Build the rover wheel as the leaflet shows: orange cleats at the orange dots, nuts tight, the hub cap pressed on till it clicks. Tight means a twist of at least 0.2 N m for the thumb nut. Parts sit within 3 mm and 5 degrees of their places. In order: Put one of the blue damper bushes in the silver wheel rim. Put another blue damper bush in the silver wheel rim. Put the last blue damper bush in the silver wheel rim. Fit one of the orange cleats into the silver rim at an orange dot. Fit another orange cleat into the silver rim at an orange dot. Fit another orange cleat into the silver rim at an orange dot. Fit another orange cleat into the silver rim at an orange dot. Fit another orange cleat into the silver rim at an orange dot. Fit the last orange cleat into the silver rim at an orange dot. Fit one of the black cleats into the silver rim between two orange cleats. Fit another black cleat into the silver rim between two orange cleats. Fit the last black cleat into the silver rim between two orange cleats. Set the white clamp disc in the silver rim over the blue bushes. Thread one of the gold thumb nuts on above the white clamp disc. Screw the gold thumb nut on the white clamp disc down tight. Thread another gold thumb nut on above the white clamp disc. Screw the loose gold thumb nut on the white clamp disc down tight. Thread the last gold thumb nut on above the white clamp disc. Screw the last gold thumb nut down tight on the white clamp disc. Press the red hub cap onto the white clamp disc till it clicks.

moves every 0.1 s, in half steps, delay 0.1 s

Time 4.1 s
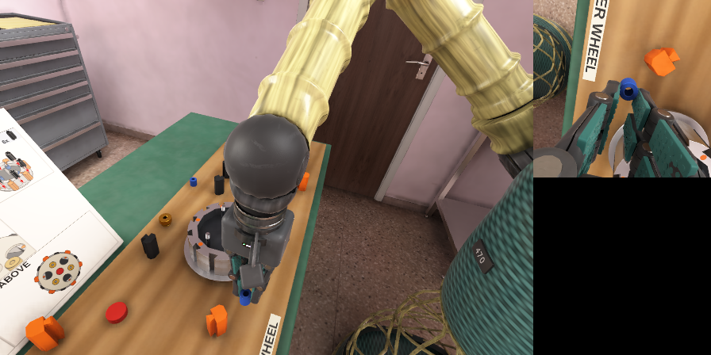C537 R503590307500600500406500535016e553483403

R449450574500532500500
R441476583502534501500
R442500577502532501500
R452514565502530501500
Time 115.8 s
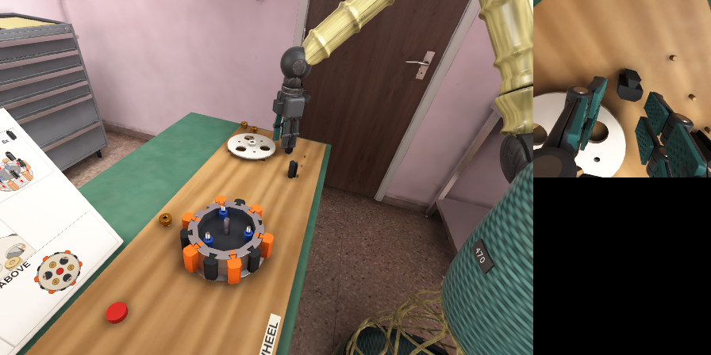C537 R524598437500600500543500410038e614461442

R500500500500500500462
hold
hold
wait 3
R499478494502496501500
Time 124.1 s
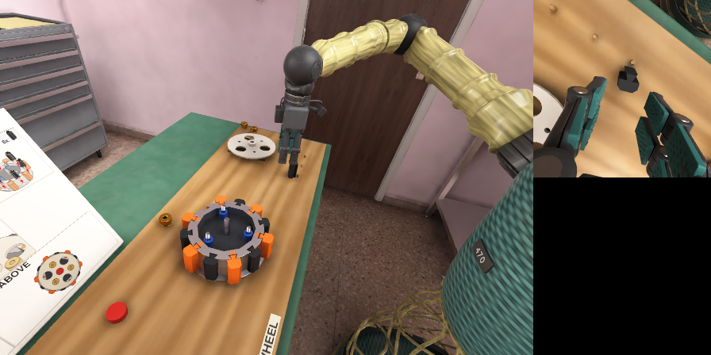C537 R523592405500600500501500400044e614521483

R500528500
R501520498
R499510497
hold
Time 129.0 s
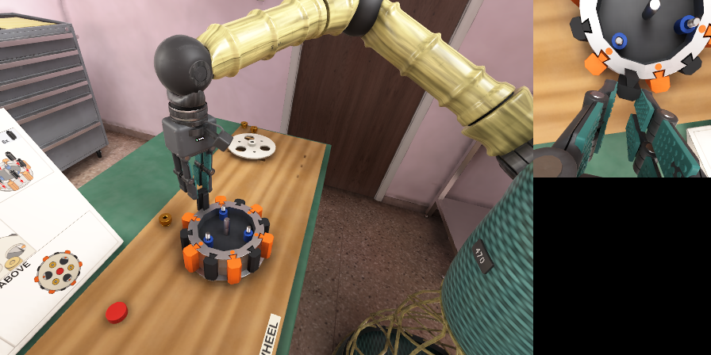C537 R471586355500600500432500427022e557506436

R501540498
R501538498
R501528498
R500518500500500500510
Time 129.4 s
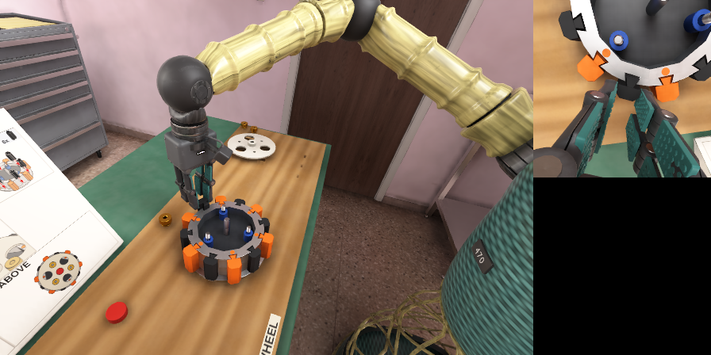C537 R471594355500600500432500427022e556510437

R500510500500500500507
hold
hold
hold
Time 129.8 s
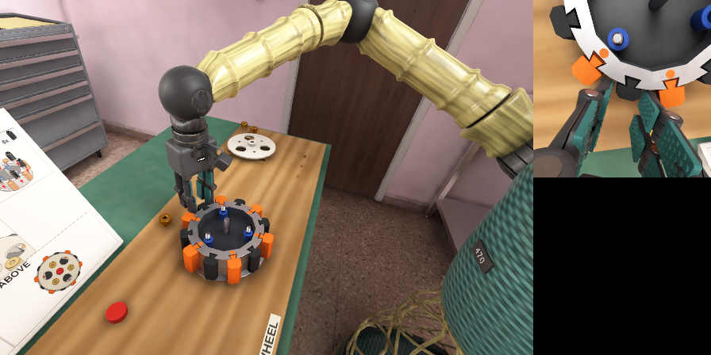C537 R471596355500600500432500427029e555511437

hold
R502478504
R507460516500500500521
R518462554500498500500
R529480594500494500500
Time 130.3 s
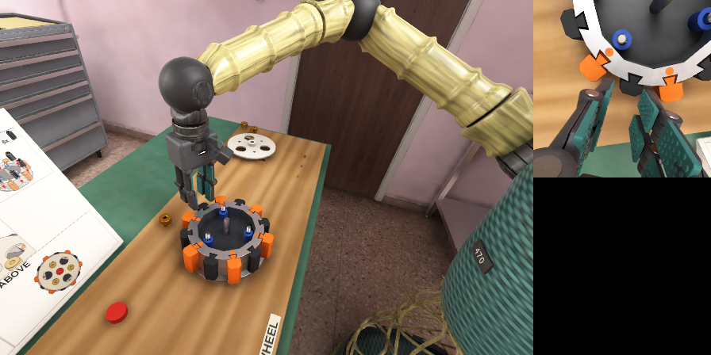C537 R472592356500600500432500427030e557509438

R536494619500492500500
R538502623500492500500
R539506622500494500500
R538508623501494498500
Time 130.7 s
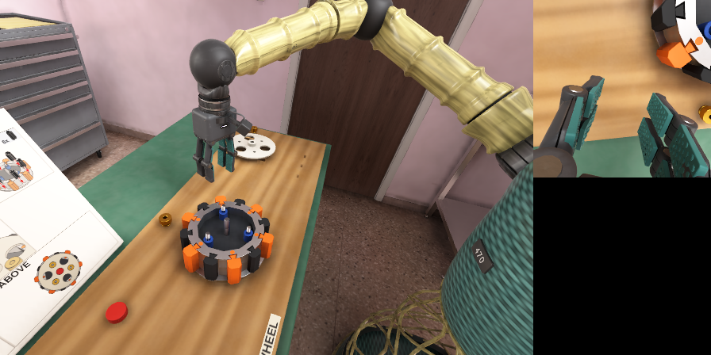C537 R479590380500600500436500423050e572510454

R537510625501494498500
R538512623500494500500
R539514622500494500500
R538514621501494498500
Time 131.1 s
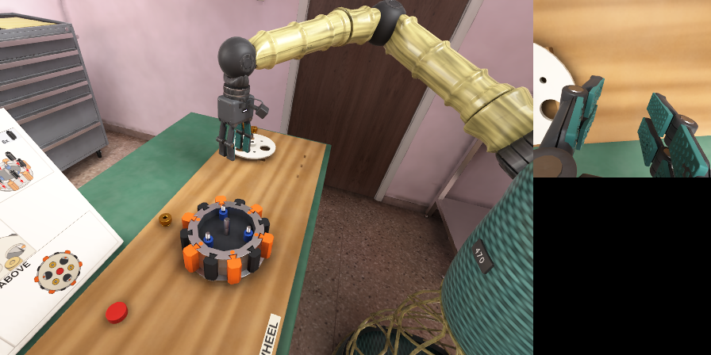C537 R488592408500600499440499420050e590515470

R535518614503494499500
R532518600503494499500
R524514572501494498500
R513512543
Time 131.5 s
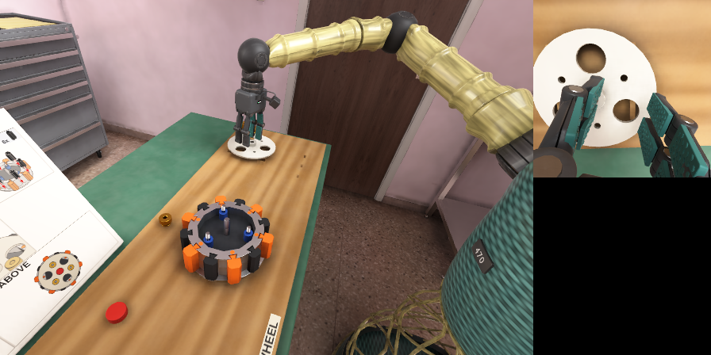C537 R496596433500600500444500417050e606520479

R504508519
R500502504502500501500
R499498497
hold
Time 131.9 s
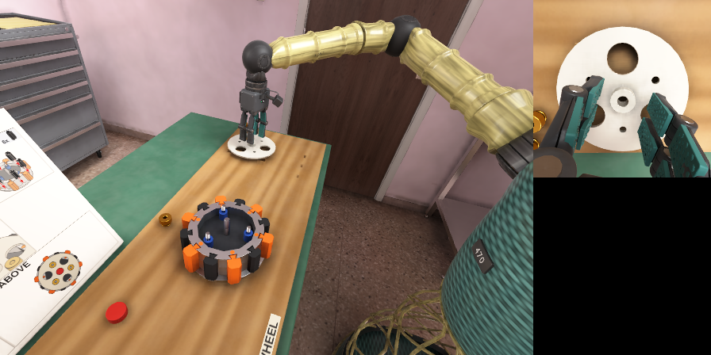C537 R498598439500600500445500417050e609522481

hold
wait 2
R499498497
hold
hold
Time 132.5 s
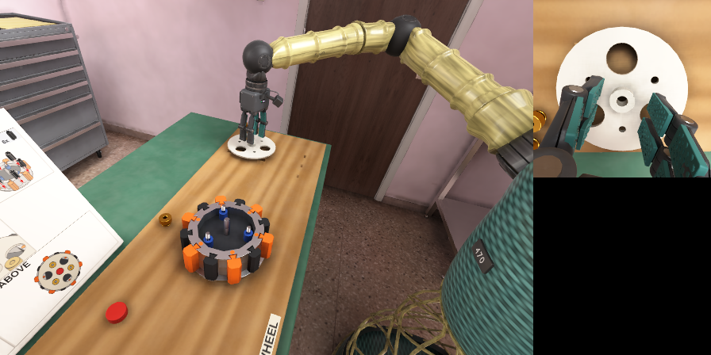C537 R498597439500600500445500417050e609522481

hold
R500514500
R500528500
R500528500
R500518500500498500500
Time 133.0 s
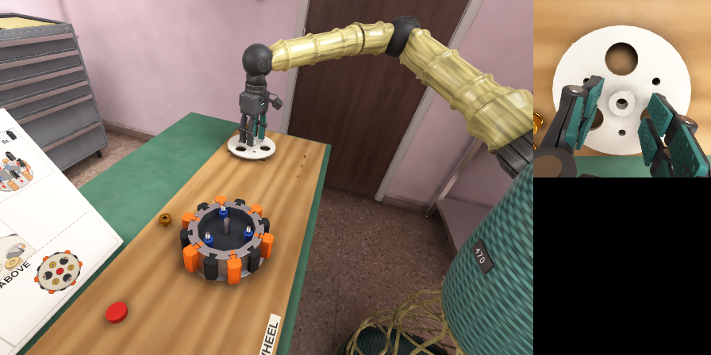C537 R498601439500600500445500417050e609523481

R501508498
R501502498500500500500
hold
R500500500500500500460
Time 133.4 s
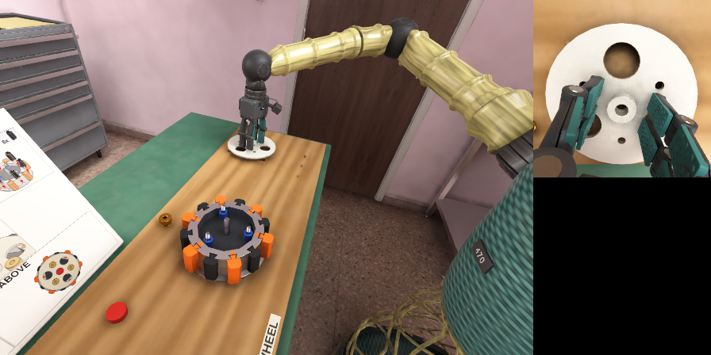C537 R498603439500600500445500416050e609524481

R500500500500500500460
R500498500500500500460
R499500497500500500472
hold
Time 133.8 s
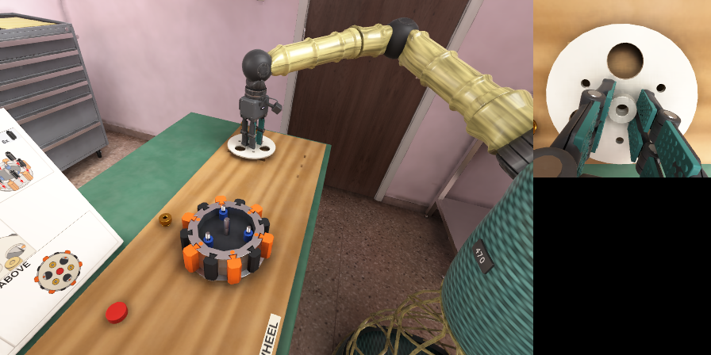C537 R498603439500600500445500416026e609524481

hold
R500500500
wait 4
R500480496500502500500
R500462486500504500500
R497448453500514500500
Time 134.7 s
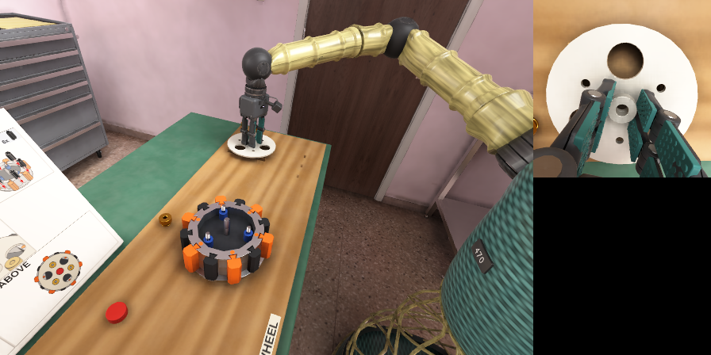C537 R498601438500600500444500417026e609523481

R493448418500524500500
R491452395503528499500e457466471
R491460386501530498500e449466465
R492468384498530499500
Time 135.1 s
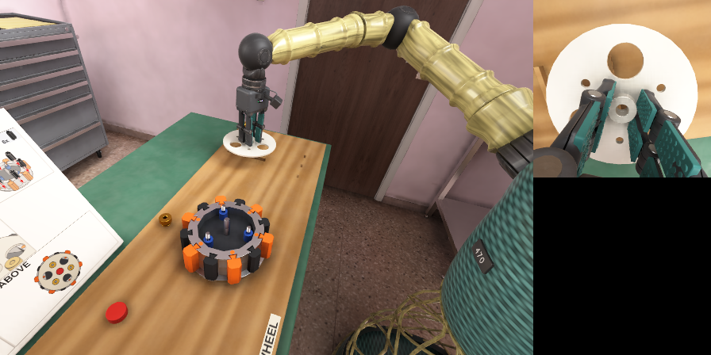C537 R496590420500600501430500428026e603517477

R492470381500528500500
R492472381500526500500
R491474379499526502500
R492478381499528502500
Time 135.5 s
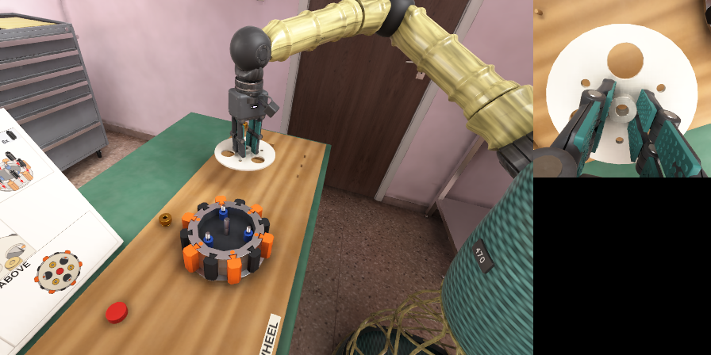C537 R494584391500600501415500447026e587505464

R492480381498528499500
R490480380498528499500
R490482380500528500500
R491488379500530500500
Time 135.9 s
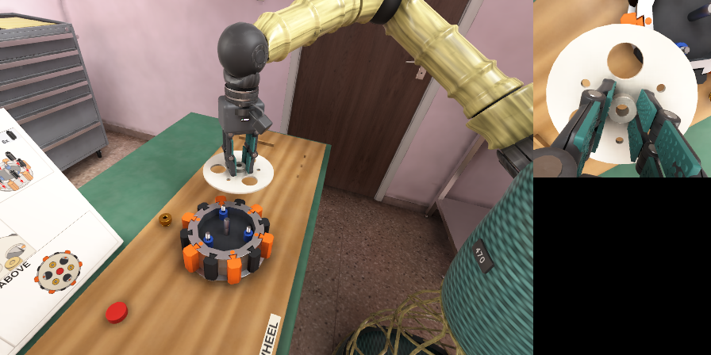C537 R492581368500600500406501465026e577499453

R492494381499530502500
R493500391499528502500
R495506407499526502500
R495516440499518502500
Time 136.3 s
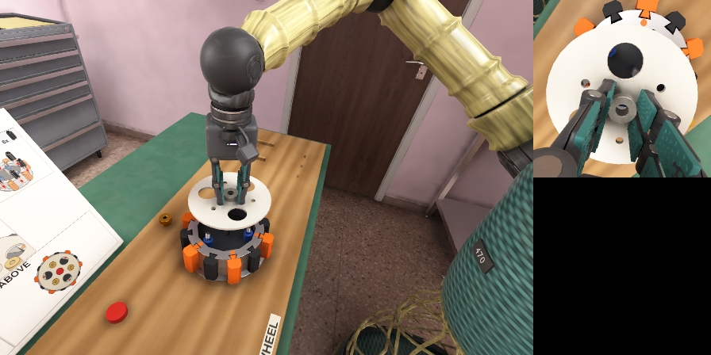C537 R490580342500600501401500486026e565493435

R496522472498510499500
R499516494
R500508500
R500502500
